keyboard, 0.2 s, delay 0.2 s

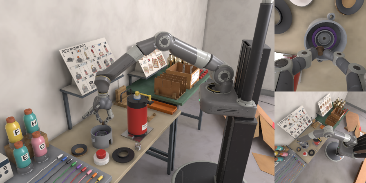R -217 756 1190, -7 100 3, -92 -7 38, 10, tips 0 -17 176, 30 120 161, 0 16 178, -30 116 164. Base. Camera 930, 0 42 91, 100 1 0

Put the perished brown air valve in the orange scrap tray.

> d19 r43 s10 x3
